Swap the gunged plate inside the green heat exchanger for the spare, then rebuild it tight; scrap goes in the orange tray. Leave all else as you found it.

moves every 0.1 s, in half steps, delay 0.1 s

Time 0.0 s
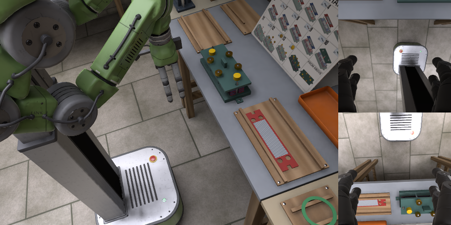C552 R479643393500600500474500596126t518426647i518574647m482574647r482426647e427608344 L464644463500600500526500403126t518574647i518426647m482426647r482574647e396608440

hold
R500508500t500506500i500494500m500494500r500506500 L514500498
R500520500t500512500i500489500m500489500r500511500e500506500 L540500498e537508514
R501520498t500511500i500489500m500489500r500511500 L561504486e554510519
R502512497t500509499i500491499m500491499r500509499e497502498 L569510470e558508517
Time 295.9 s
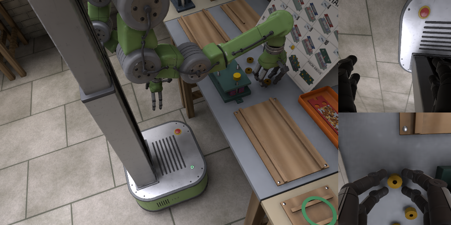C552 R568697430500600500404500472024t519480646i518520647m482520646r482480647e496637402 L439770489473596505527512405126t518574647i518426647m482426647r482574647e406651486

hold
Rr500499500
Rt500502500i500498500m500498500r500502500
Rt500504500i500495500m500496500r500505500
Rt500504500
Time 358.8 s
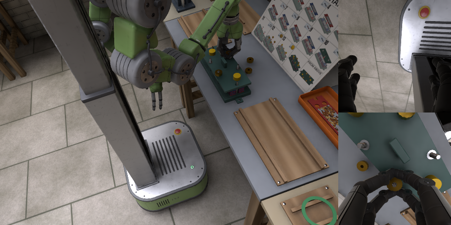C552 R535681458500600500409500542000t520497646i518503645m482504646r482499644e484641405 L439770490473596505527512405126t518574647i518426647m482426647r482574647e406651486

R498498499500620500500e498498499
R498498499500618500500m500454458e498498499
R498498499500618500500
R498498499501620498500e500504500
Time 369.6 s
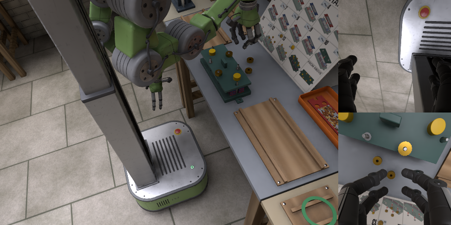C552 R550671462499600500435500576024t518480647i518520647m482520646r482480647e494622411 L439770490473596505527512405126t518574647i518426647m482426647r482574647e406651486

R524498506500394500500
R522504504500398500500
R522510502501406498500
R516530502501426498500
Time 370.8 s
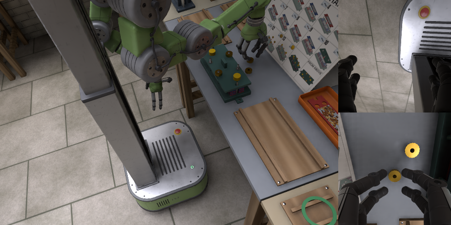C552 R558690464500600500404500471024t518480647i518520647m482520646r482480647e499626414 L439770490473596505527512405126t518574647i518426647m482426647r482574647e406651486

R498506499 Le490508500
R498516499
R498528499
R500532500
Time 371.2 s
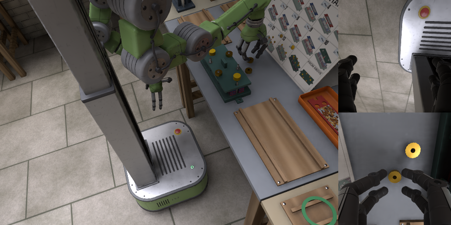C552 R558692464500600500404500471024t518480647i518520647m482520646r482480647e498628414 L439770490473596505527512405126t518574647i518426647m482426647r482574647e405652486

R498530499
R500520497
R498508499
R498502499
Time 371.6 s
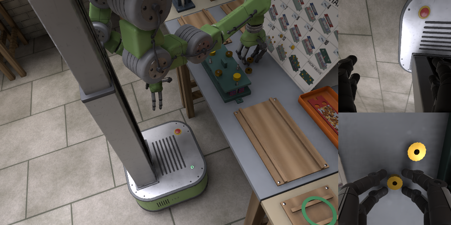C552 R558697464500600500404500472024t518480647i518520647m482520646r482480647e499630414 L439770490473596505527512405126t518574647i518426647m482426647r482574647e405652486

R498502499
Rt500503500i500498500m500498500r500502500
Rt500505500i500496500m500496500r500505500
hold
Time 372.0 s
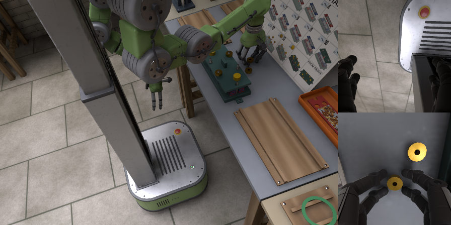C552 R558698464500600501404500472020t518482647i518519646m482519646r482481646e499630414 L439770489473596505527512405126t518574647i518426647m482426647r482574647e405652486

Rt500505500i500496500m500496500r500505500
Rt500505500i500496500m500496500r500505500
Rt500505500i500496500m500496500r500505500
Rt500505500i500496500m500496500r500505500
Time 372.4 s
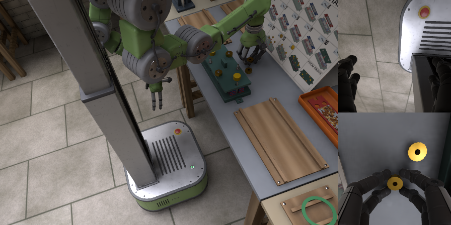C552 R558698464500600501404500472010t518488647i518514646m482514646r482487646e499630414 L439770490473596505527512405126t518574647i518426647m482426647r482574647e405652486

Rt500505500i500496500m500496500r500505500
Rt500505500i500496500m500496500r500505500
Rt500505500i500495500m500496500r500505500
Rt501500500i500501500m500501500r500505500
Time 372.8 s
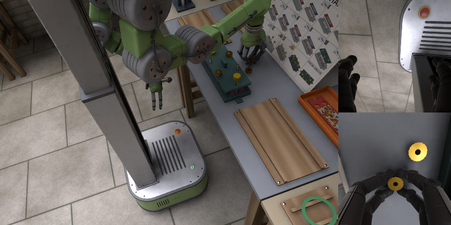C552 R558697464500600501404501472003t518492647i518511647m482511647r482491647e499630414 L439770490473596505527512405126t518574647i518426647m482426647r482574647e405652486

Rt500506497i500492496m500492496r500508496
Rt500512494i500483492m500483492r500517491
Rt500516491i500476487m500476487r500523486
Rt500515492m500479489
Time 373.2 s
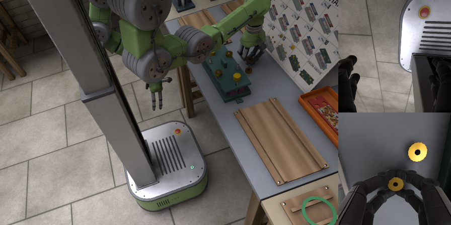C552 R558698464500600501404500472000t519496645i518508645m482507645r482496645e499630414 L439770490473596505527512405126t518574647i518426647m482426647r482574647e405652486

Rr500518489
Ri500483491r500517491
Ri500482491
Rr500518490
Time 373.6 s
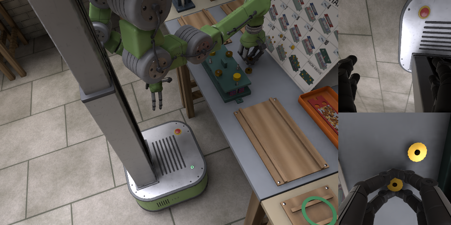C552 R558698464500600500404500472000t520499644i518504644m482504644r482498644e499630414 L439770490473596505527512405126t518574647i518426647m482426647r482574647e405652486

R498496499
R498484499t499508496i500488495m500489495r500512494
R500468500
R500444500t498509495i500487493m500487494r500513493
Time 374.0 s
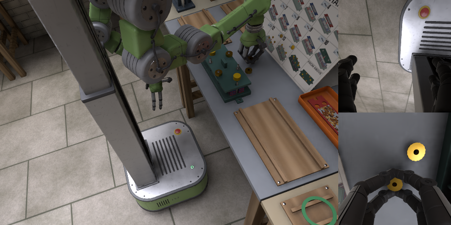C552 R558696464500600501404500472000t520498645i518504644m482504644r482498644e499630414 L439770490473596505527512405126t518574647i518426647m482426647r482574647e405652486

R498424499t498510495i500486493r500514493
R497412498500502500500t499511495i500485492m500485493r500516492
R491412495499506502500t499513494i500482491m500483491r500518490
R473430492499516502500t499514492i500480489m500481489r500520488
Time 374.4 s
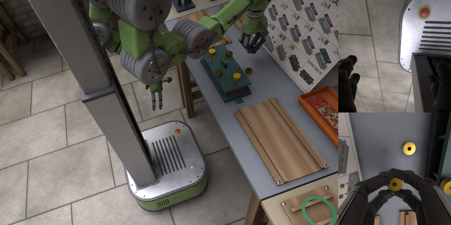C552 R557678463500600501404501473000t520498646i518504645m482503645r482498645e498623414 L439770490473596505527512405126t518574647i518426647m482426647r482574647e405652486

R451452488499530502500t498514492m500480489r500521488e469498484
R423476478499546502500e450526469 Le497502500
R400492473499562502500i500480489r500522487
R383500468499572502500
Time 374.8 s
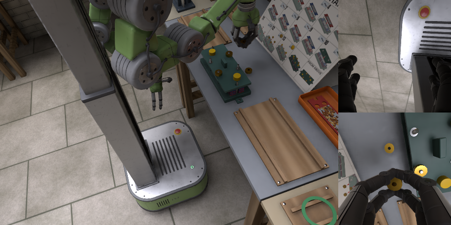C552 R546672461501600501400501497000t520498646i518504645m482503645r482497646e492624410 L439770490473596505527512405126t518574647i518426647m482426647r482574647e405652486

R379502467499574502500
R392502470499568502500
R408506475499558502500
R435514483500542503500
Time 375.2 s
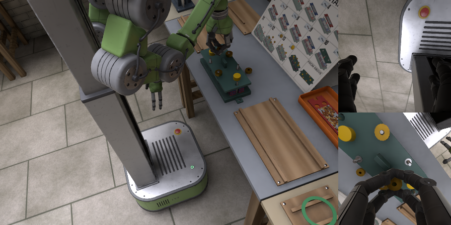C552 R521672454502600501413501550000t520498646i518504645m482503645r482497646e474631395 L439770489473596505527512405126t518574647i518426647m482426647r482574647e405652486

R459520488499526504500e481508475
R481516493
R494506498499504502500
hold
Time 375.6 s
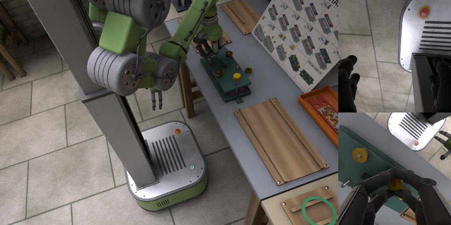C552 R515675452500600500419500559000t520498646i518504645m482502645r482497646e472632392 L439770489473596505527512405126t518574647i518426647m482426647r482574647e405652486

hold
Rt499513493i500483491m500484491r500519489
Ri500482491
R500502497t499514492i500481490m500483490r500521488
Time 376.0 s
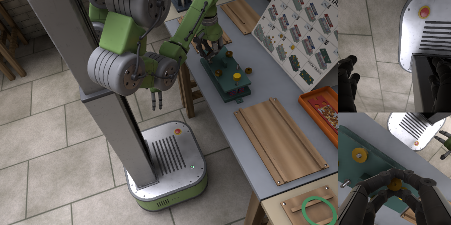C552 R515675452500600500420500560000t520498646i518504645m482502644r482496646e472632392 L439770489473596505527512405126t518574647i518426647m482426647r482574647e405652486

R498510499
R500516500i500480489m500482490r500522487
R500518500
R500518497t498514492i500479488m500481489r500523486
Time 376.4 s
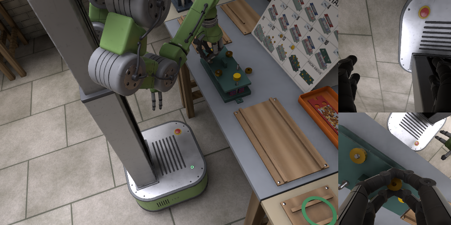C552 R515678452500600500420500560000t520499645i518504645m482502644r482496646e472634392 L439770489473596505527512405126t518574647i518426647m482426647r482574647e405652486

R498518499
R498512499500524500500
R500506497500568500500
R500502497500602500500
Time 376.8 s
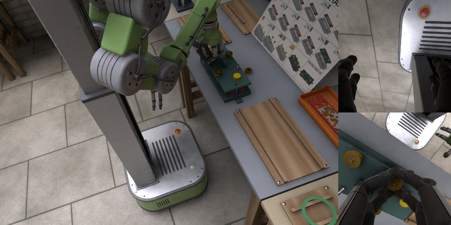C552 R515680453500600500428500569000t520498645i518504645m482502644r482497646e472636392 L439770490473596505527512405126t518574647i518426647m482426647r482574647e405652486

R500502497500614500500
R498502499500614500500r500522487e502516501
R498502499500616500500e498506499
R498502499500616500500e498500499
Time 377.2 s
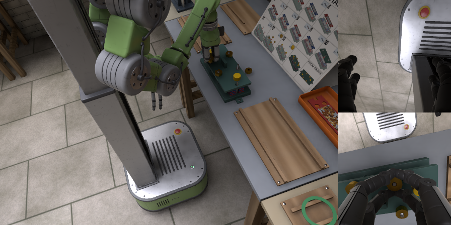C552 R515680453500600500499500600000t520498646i518505645m482503644r482497646e472639393 L439770490473596505527512405126t518574647i518426647m482426647r482574647e405652486

R497502498501614498500e498500496
R497502498501614498500
R498502499500614500500e500510500
R498502499502590501500
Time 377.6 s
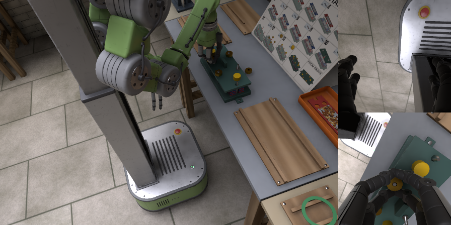C552 R515680452500600500579500561000t520498646i518505645m482503645r482497646e472640393 L439770489473596505527512405126t518574647i518426647m482426647r482574647e405652486

R498502499500548500500
hold
hold
Rt499512494i500482491m500484492r500518490
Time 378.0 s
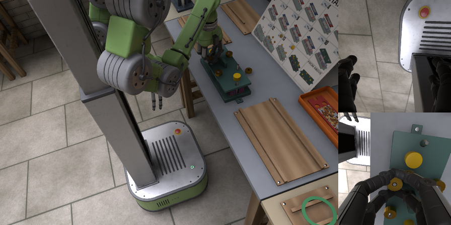C552 R515680452500600500590500543000t520498645i518504645m482503645r482497646e473641393 L439770489473596505527512405126t518574647i518426647m482426647r482574647e405651486

Rt499506496i500489494m500490495r500512493
Rt499496499i500501499m500502499r500499498
Rt499488501i500509501m500510502r500489501
Rt499486502i500511502m500512502r500487501
Rt498488502i500512503m500513503r500487502
Rt499496501i500508502r500494501
